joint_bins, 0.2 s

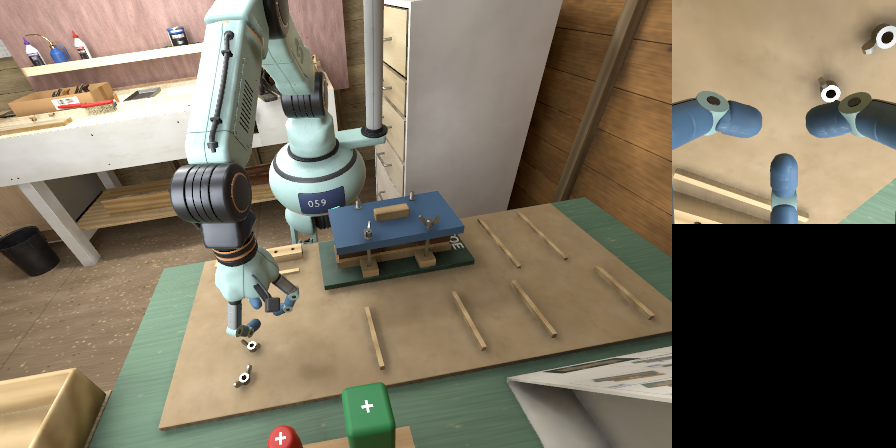R joints 14 39 80 3 54 76, 556 -139 76, -1 1 -100, -2 -100 -1, 31, tips 0 -23 133, 20 11 133, -20 12 133. Torso joints 285. Base. Camera 918 -15 522, -79 4 -61, 14 98 -11

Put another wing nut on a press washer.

134 143 111 129 131 109 54 128 128 128 128 128 128 128 128 128 128 128 128 128
